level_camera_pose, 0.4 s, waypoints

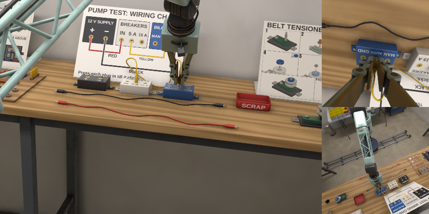R 102 509 1563, 7 87 49, -99 0 13, 11. Camera 586, 3 37 93, 100 -7 0
R525627641507587549401500513011

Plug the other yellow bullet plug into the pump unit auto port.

R525628641507587549401500513000
